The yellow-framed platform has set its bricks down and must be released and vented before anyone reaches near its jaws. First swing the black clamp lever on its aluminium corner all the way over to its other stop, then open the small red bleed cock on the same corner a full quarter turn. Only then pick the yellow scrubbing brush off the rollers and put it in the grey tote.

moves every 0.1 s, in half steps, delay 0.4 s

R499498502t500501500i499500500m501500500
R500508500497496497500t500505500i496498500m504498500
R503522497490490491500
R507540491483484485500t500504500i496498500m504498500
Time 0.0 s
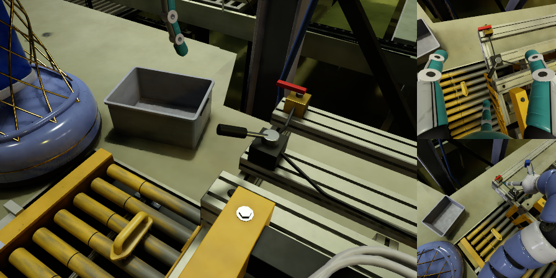C544 R503544375548584524528511405142t500418647i571541647m429541647e417519376

R507556490477478479500t500503500i497498500m503498500
R503562488474476476500t500503500i497498500m503498500
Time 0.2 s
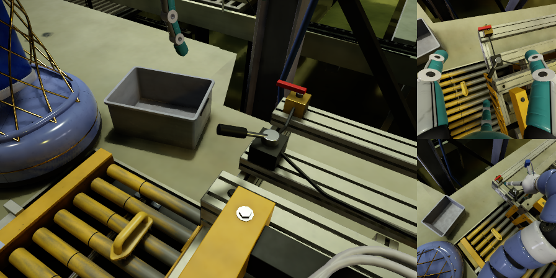C544 R503544375548584524529511405142t500419647i570541647m430541647e417519376

R497562489472476473500t500503500i497498500m503498500
R492562492474476474500t500503500i497498500m503498500e497580578
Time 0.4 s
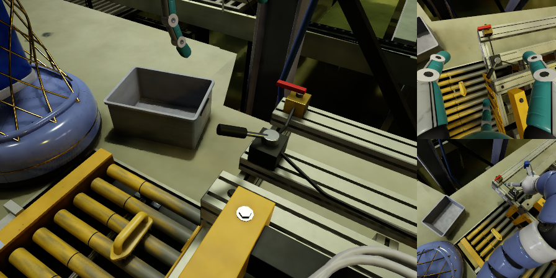C544 R503546374550584523531508405138t500423647i567539647m433539647e416520376

R483564495474474476500t500503500i497498500m503498500e500584583
R474566497474474476500t500503500i497498500m503498500e496582582
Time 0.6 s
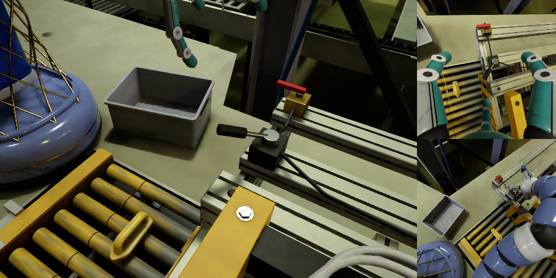C544 R504551373553582521537500407134t500425647i565537647m435537647e416525380

R465570499472474475500t500503500i497498500m503498500e489582582
R458570501468474474500t500503500i497498500m503498500
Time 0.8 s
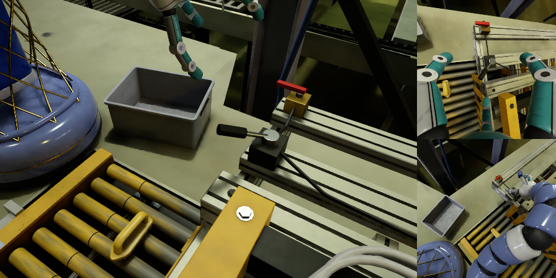C544 R504555372558579519543491410129t500427647i563536647m437536647e414530385

R453570504466472474500t500503500i497498500m503498500
R448570506466470474500t500497500i497498500m503498500
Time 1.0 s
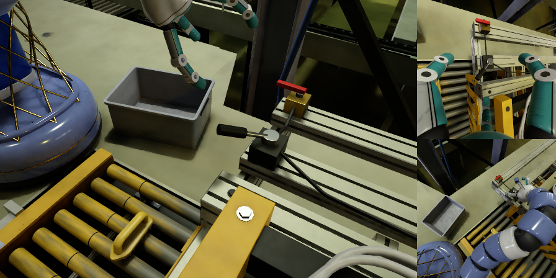C544 R503560371562577518548482414125t500429647i561535647m439535647e414536391

R445564505466470472500i497498500m503498500
R442564509466470472500i497498500m503498500e455600533
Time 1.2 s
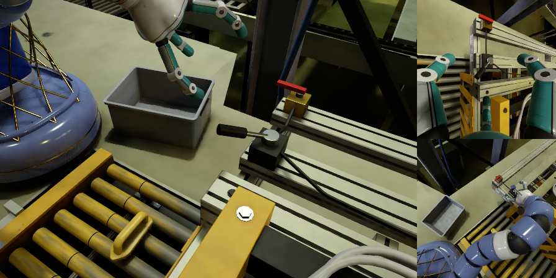C544 R501565371566573518552472420121t500431647i559534647m441534647e413543397

R442558509466470472500i497498500m503498500
R439558510468470472500i497498500m503498500
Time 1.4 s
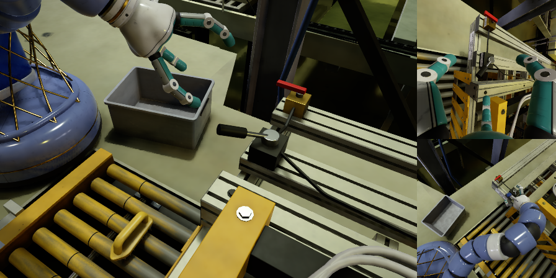C544 R497570371570570516556461426117t500433647i557533647m443533647e412549404

R445550512470470473500i496498500m504498500
R450546509474474476500
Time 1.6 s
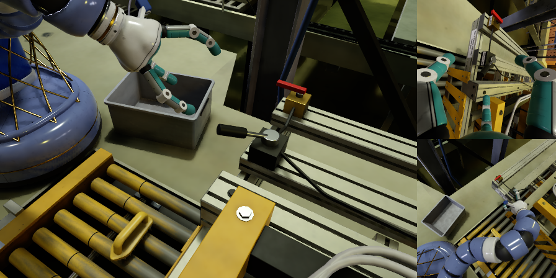C544 R492576371575564516558448437116t500429647i555531647m445531647e407559410

R465530507480480482500i496498500m504498500
R478518504i496498500m504498500
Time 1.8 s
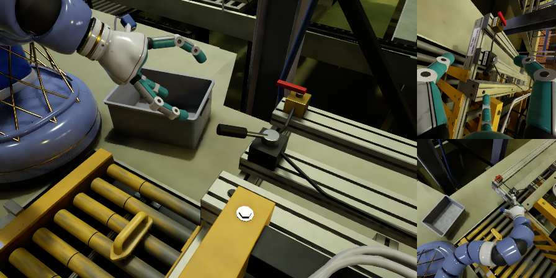C544 R488580371577561517558441444114t500429647i554531647m446531647e405564411

Ri496498500
Ri496498500m504498500
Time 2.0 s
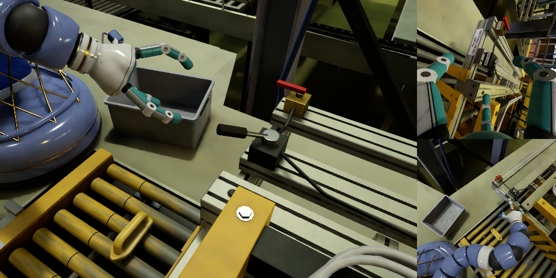C544 R484584372580557518558433454111t500429647i552529647m448529647e401570412

Ri496498500m504498500
Ri496498500m504498500
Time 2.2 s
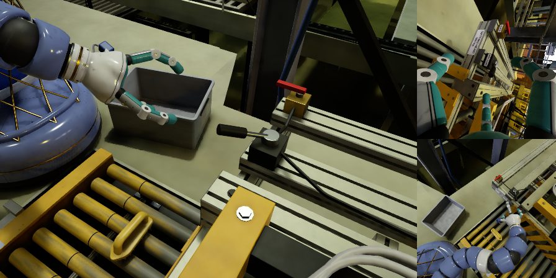C544 R481587373582554519557428461108t500429647i550528647m450528647e397575412

R501498502i496498500m504498500
Ri496498500m504498500
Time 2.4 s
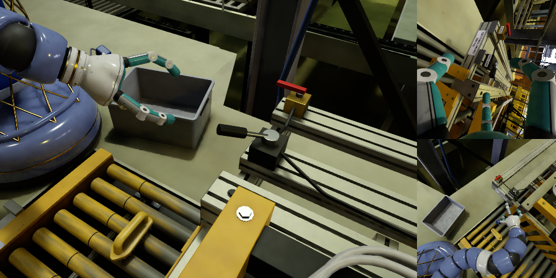C544 R480587373582553520556427462104t500429647i547527647m453527647e396577412

Ri496498500m504498500
R501498504i496497500m504498500
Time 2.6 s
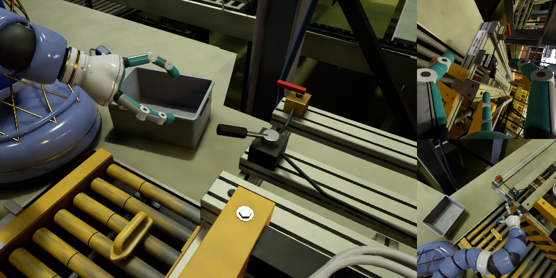C544 R480587373582553520556427462101t500429647i545526647m455526647e396577412

Ri496497500m504497500
Ri496497500m504497500
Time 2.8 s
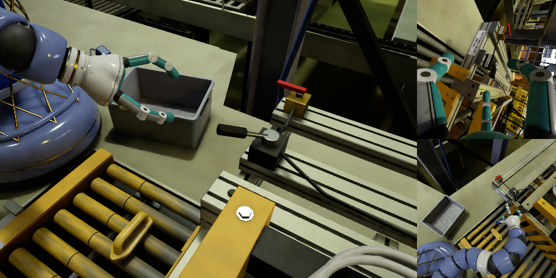C544 R481587373582553520556427462097t500428647i542525647m457525647e396577412

Ri495498500m505497500
Ri495498500m505497500
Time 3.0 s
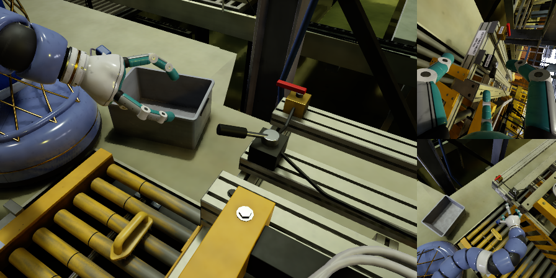C544 R481587373582553520556427462095t500428647i541524647m459524647e396577412

Ri495497500m505497500
Ri495497500m505497500
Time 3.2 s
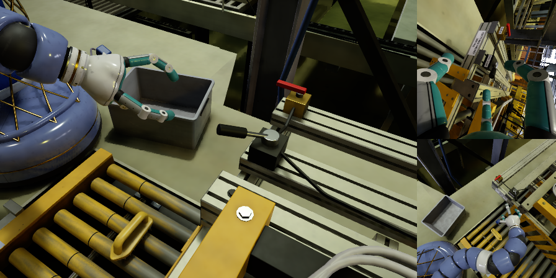C544 R481587373582553520556427462090t500428647i538522647m462522647e396577413

Rt500502500i499499500m502499500
Rt500526501i490494502m511494502
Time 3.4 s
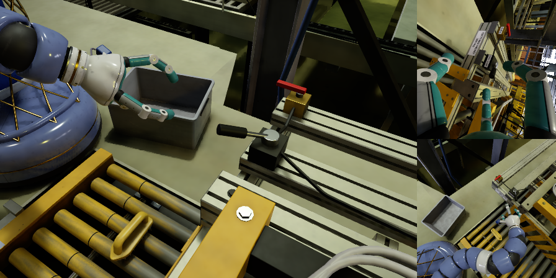C544 R481587373582553520557427462087t500428647i536521647m464521647e396577413

Rt500535501m509495502
Rt500525503i491495502m509495502
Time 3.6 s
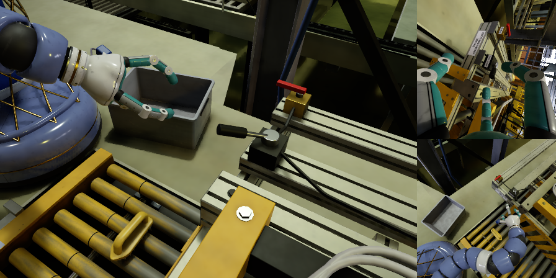C544 R481587373582553520557427462083t500428647i533519647m467519647e396577413

Rt500519502i488493500m512493500
Rt500518500i487493498m513493498
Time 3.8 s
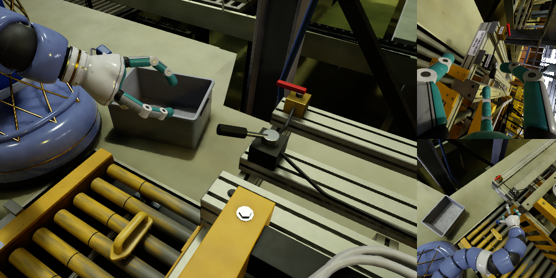C544 R481587373582553520557427462074t500435648i531518648m470517648e396577413

Rt500522498i487493497m513493497
Rt500521497
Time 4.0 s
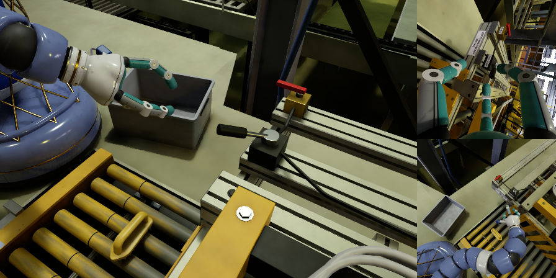C544 R481587373582553520557427462051t500456649i525514649m475514649e396577413

hold
Rt500507498
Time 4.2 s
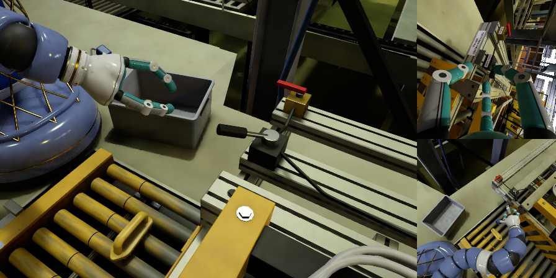C544 R481587373582553520556427462036t500465650i519511649m481511649e396577413

hold
hold
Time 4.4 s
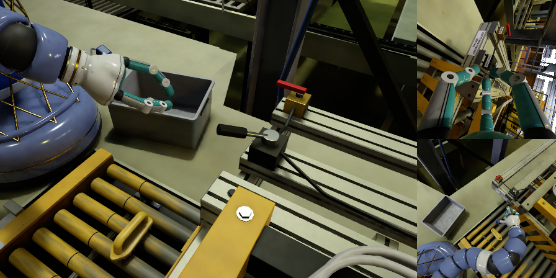C544 R481587373582553520556427462015t500480649i511507647m489507648e396577413

hold
hold
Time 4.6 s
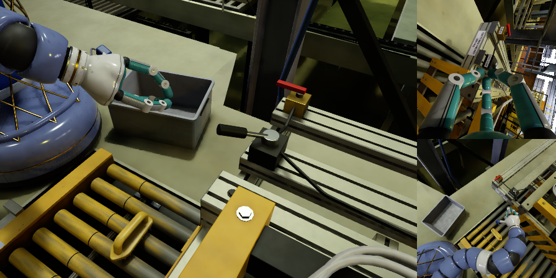C544 R481587373582553520557427462005t500490647i509505647m491505647e396577413

hold
R498496501
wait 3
R502500499
R519508485
R541516466
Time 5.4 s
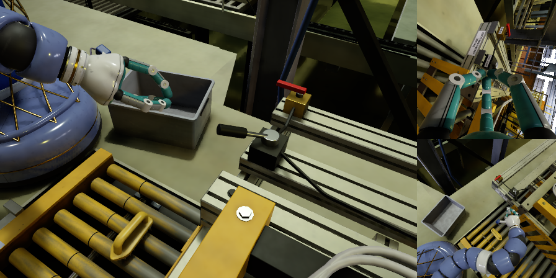C544 R480587373582553520557427462004t500490647i509505647m491505647e396576412

R565524447
R579530433498500499500e512522399
R589534427e509532380
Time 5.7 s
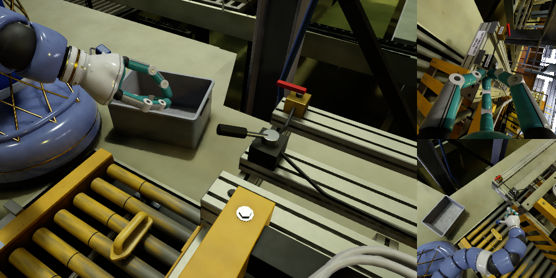C544 R481587373582553520557427462004t500490647i509505647m491505647e396576412

R589536425
R589532434501506498500
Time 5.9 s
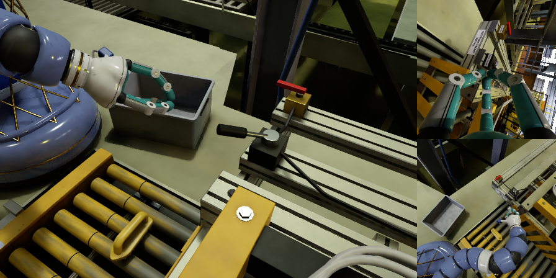C544 R484589370582553521557427462004t500490647i509505647m492505647e397576407

R590528453501512498500e522504436
R586520476501516498500
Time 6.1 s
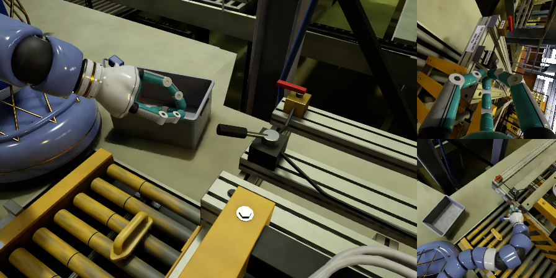C544 R489590367582553521557427463004t500490647i509505647m492505647e398577404

R577514499499518498500
R555502518499518496500
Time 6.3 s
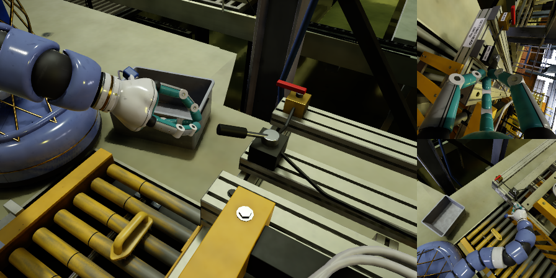C544 R497593361582554521558427464004t500490647i509505647m492505647e399579393

R524502540499516498500
R501500554499516498500
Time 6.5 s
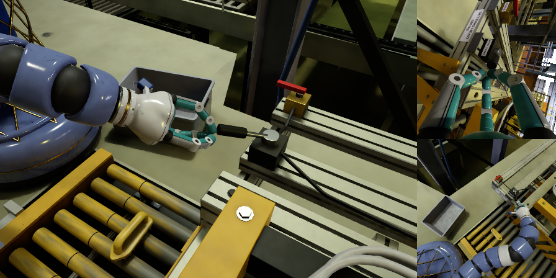C544 R504596356582554520557427462004t500490647i509505647m492505647e401579387

R490500564498516499500
R493498569498516499500t500501500i501499500
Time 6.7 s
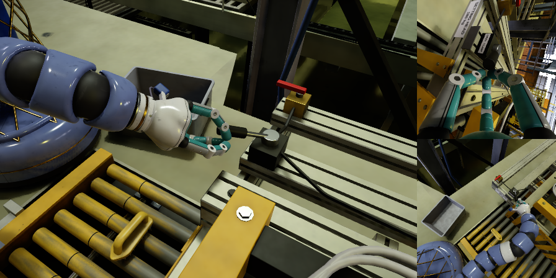C544 R510598355583553517555427460004t500490647i509505647m492505647e403579385

R498498572500514500500i502497501
R505500572501514498500t500503499i504495501
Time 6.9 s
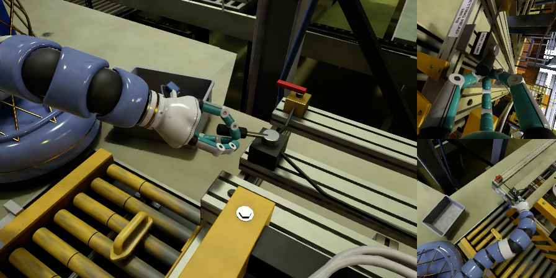C544 R513598357584553513553427457004t500490647i509505647m492505647e405579389

R512498570501514498500t500501500i505493501
R520498568500514500500i506491500
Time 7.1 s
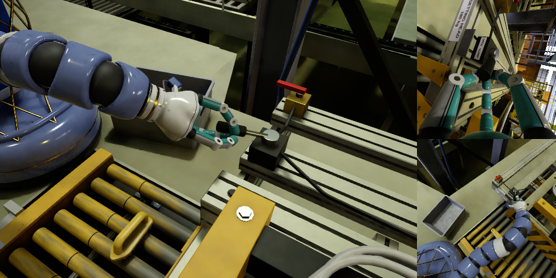C544 R512598361584553510551426456004t500489647i507507646m492505647e405581396

R527500568500514500500t500499500
R534498564498514499500i504496499
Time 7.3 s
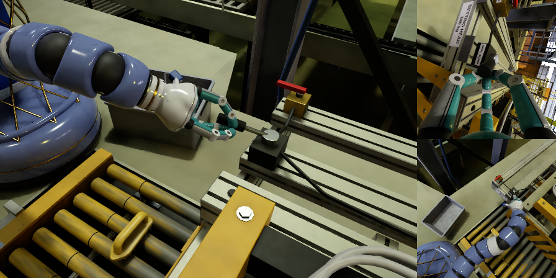C544 R512598368585553505549426453004t500490647i507507647m492505647e405583407

R540498559498514499500i501501500
R537498546i500506500
